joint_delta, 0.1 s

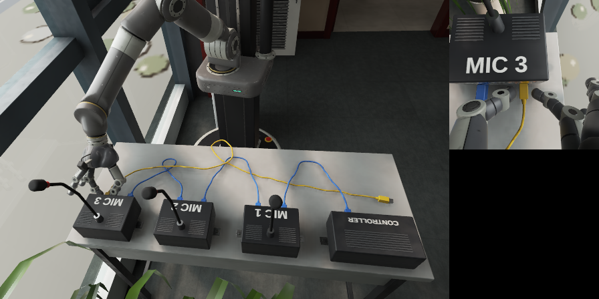R joints 7 40 -23 96 48 40 5, 718 -208 51, 46 8 -88, 12 -99 -3, 26, tips 0 -26 175, 30 112 166, 0 24 178, -30 116 164. Torso joints 655. Base. Camera 1075 400 831, -61 -27 -74, -32 95 -8

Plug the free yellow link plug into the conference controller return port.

R495488496509495501503501t500500500i500511492m500500500r500508494 B500500500
